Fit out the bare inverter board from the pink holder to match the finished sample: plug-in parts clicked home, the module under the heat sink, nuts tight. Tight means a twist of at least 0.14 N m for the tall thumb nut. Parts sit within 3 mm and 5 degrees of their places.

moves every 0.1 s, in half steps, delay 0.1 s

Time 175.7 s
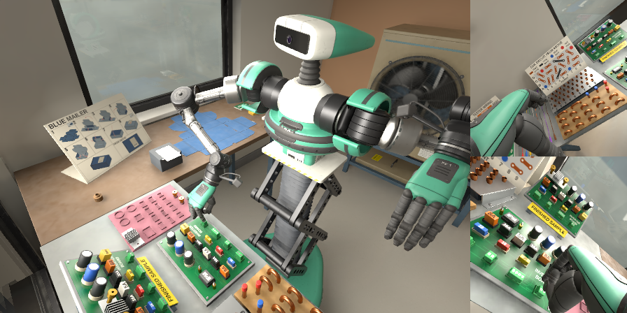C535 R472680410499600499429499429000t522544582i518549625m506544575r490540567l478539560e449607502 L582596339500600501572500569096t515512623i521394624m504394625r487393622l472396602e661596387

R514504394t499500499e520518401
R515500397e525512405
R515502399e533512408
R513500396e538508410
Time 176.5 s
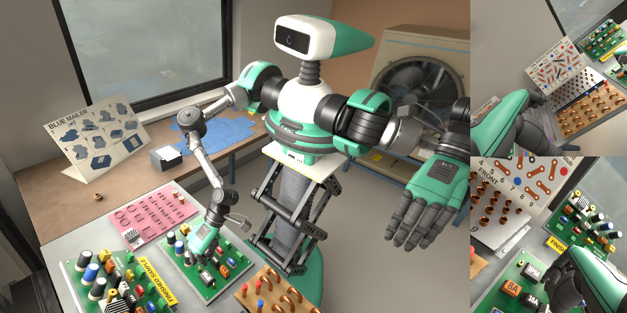C535 R477682367500600500429500430000t521544580i518549625m506544574r490540566l478539560e460612463 L582597338500600501572500569096t515512623i521394624m504394625r487393622l472396602e661595387

R499532491
R497526503
R497526507
R499540515
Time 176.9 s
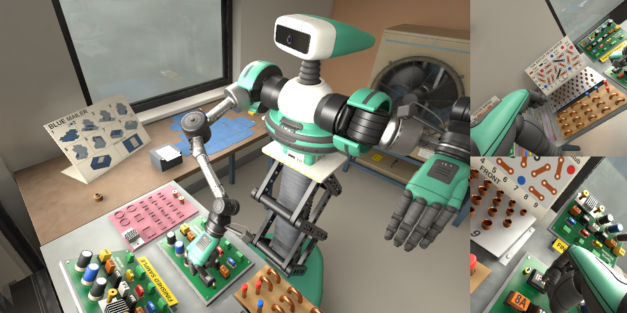C535 R477687364499600500429499430000t521544580i518548625m506544574r490540566l478539560e465614459 L582597338500600501572500569096t515512623i521394624m504394625r487393622l472396602e661595387

R499548519i499500500
R501548520
R496502499500500500500i499501500
hold
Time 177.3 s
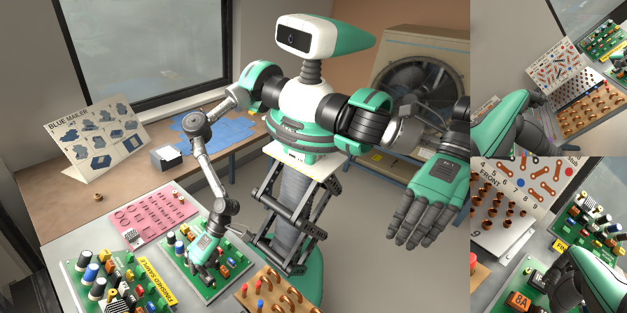C535 R477687364499600496429496430000t521544580i517548624m506544574r490540566l478539560e464616460 L583597339500600501572500569096t515512623i521394624m504394625r487393622l472396602e661595387

R495502496i499501500
Ri500502501
Ri500502501
R501498503503500499500i499502501
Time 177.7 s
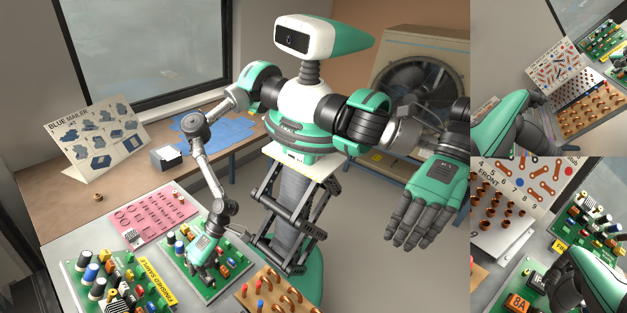C535 R477687364499600497429497430000t521544580i518546624m506544574r490540566l478539560e464616460 L582597338500600501572500569096t515512623i521394624m504394625r487393622l472396602e661595387

R500482500504500500500i499502501
R506466500507500498500
R537466510506500500500i500501500e502484490
R567478521e504490489
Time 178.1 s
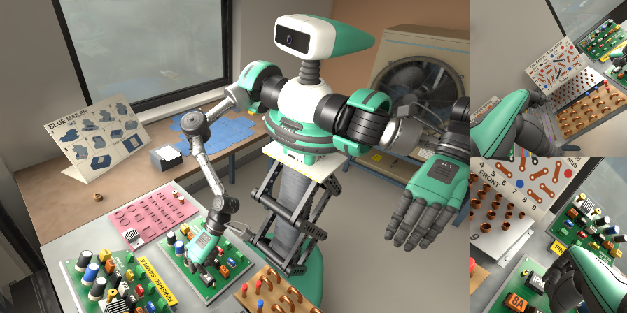C535 R478683364499600500429499430000t521544580i517549625m506544574r490540566l478539560e464614460 L582597338500600501572500569096t515512623i521394624m504394625r487393622l472396602e661595387

R557490519i500499500
R524496509
hold
hold
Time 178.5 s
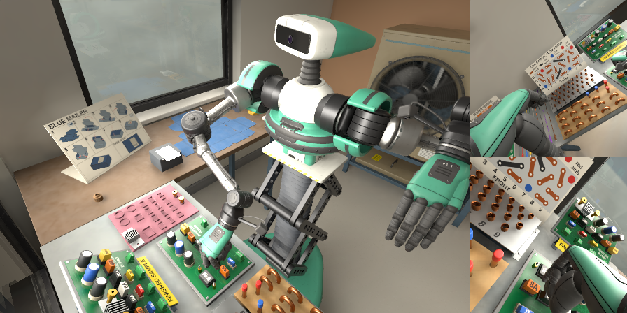C535 R487681367499600500429499430000t521544580i517548625m506544574r490540566l478539560e465613458 L582597338500600501572500569096t515512623i521394624m504394625r487393622l472396602e661595387

hold
R517502506
R531504509498500499500
R527512508
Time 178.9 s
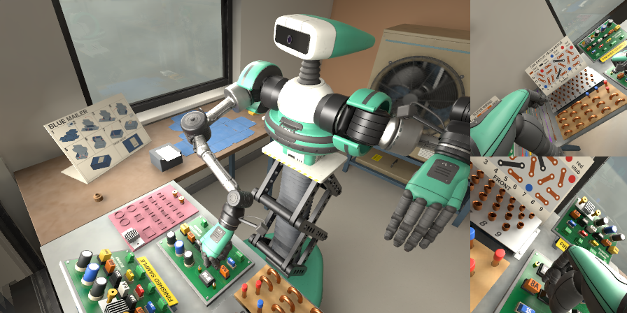C535 R488681367499600501429500430000t521544580i517548624m506544574r490540566l478539560e465614458 L582597338500600501572500569096t515512623i521394624m504394625r487393622l472396602e661595387

R509518505
R499532508
R498542516
R499544519i500502501
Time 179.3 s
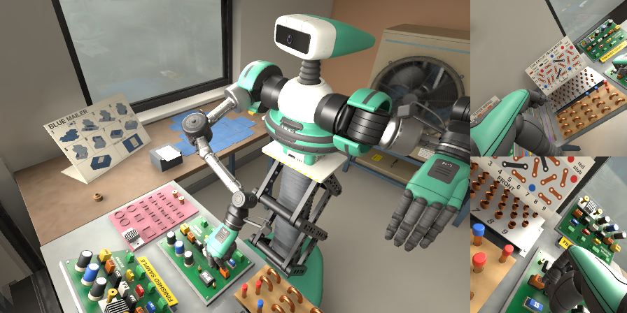C535 R490683368499600498429498430000t521544580i518545624m506544574r490540566l478539560e466615458 L582596338500600501572500569096t515512623i521394624m504394625r487393622l472396602e661595387

R501540515i499504501
R499524508
R500506500i499502501
R501492498e501488492
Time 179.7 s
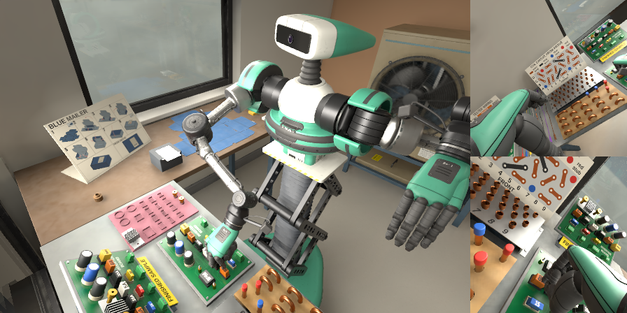C535 R491684368499600498429498430000t521544580i517547624m506544574r490540566l478539560e465616459 L582597338500600501572500569096t515512623i521394624m504394625r487393622l472396602e661595387

R505482504i499503501
R520484531
R536496558i500499500
R528510551
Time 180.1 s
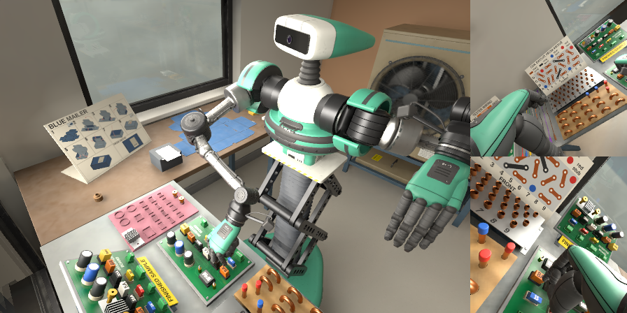C535 R493681372499600500429499430000t521544580i517549625m506544574r490540566l478539560e465615459 L582597338500600501572500569096t515512623i521394624m504394625r487393622l472396602e661595387

R511516521
R501518503
R500520500
R499530508e501506503
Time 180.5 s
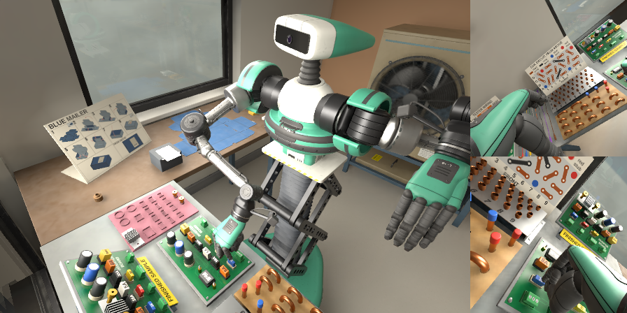C535 R496684376499600500429499430000t521544580i517548624m506544574r490540566l478539560e464617462 L582597338500600501572500569096t515512623i521394624m504394625r487393622l472396602e661595387

R498542516
R499544519
R501540515
R501524509i499503501
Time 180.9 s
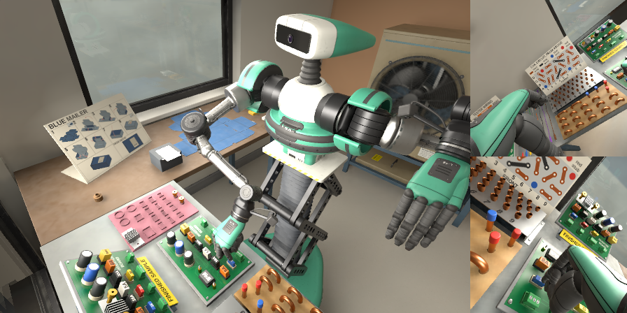C535 R496685376499600496429497430000t521544580i518546624m506544574r490540566l478539560e463617462 L583596339500600501572500569096t515512623i521394624m504394625r487393622l472396602e661595387

R501506503
R502494501i499503501
R506484502i500503501
R526484522
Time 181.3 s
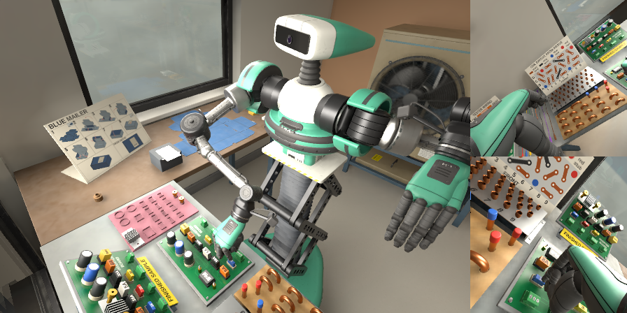C535 R496684377500600500429499430000t521544580i517548625m506544574r490540566l478539560e463617462 L582597338500600501572500569096t515512623i521394624m504394625r487393622l472396602e661595387

R544494542i500499500e499500504
R537504537
R516506515
R504510501
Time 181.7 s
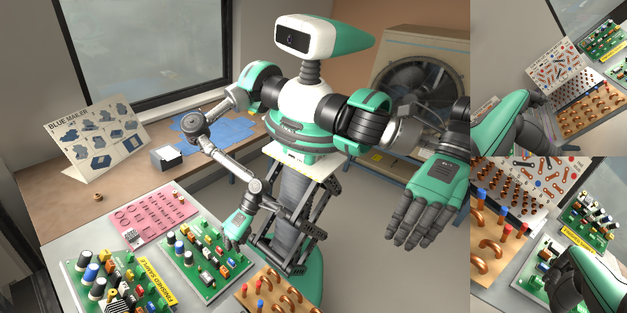C535 R502683383499600499429499430000t521544580i517548625m506544574r490540566l478539560e463617462 L582596338500600501572500569096t515512623i521394624m504394625r487393622l472396602e661595387

R499516502
R498528510
R497542518
R499544519i500501500
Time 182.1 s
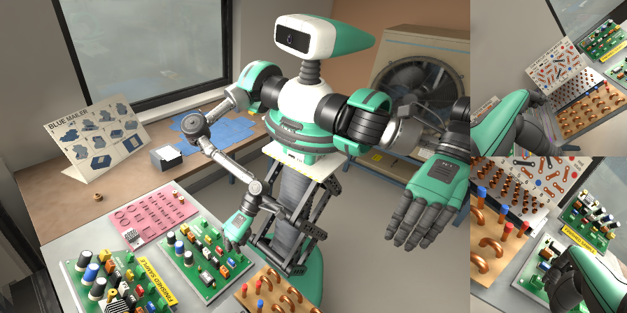C535 R502685382499600498429498430000t521544580i517546624m506544574r490540566l478539560e464618463 L582597338500600501572500569096t515512623i521394624m504394625r487393622l472396602e661595387

R499540519
R500524511i499503501
R501508503i499503501
R500494500i499503501e502490490
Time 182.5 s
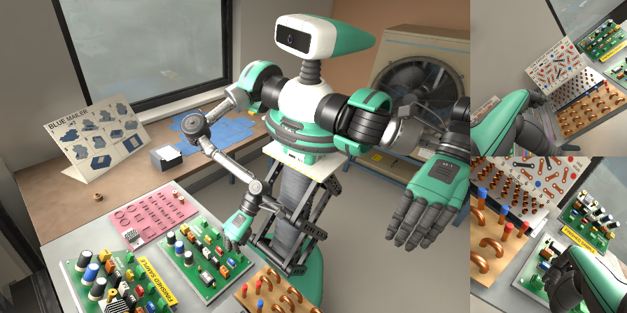C535 R503685382499600497429498430000t521544580i517547624m506544574r490540566l478539560e463619464 L582597338500600501572500569096t515512623i521394624m504394625r487393622l472396602e661595387

R497484503i500501501
R480484520
R461492541
R448502553
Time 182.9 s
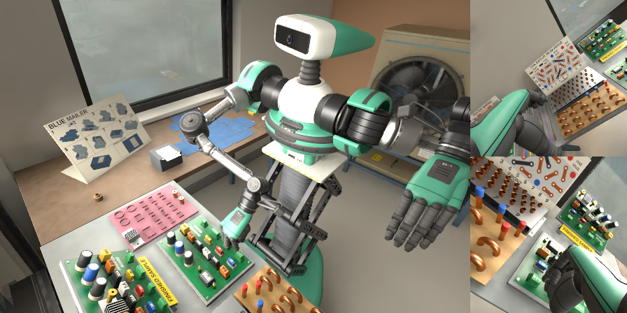C535 R500683385499600500429499430000t521544580i517548624m506544574r490540566l478539560e462617464 L582597338500600501572500569096t515512623i521394624m504394625r487393622l472396602e661595387

R451504550i500501500e466486556
R468510533
R488516515
R500532511i499502501
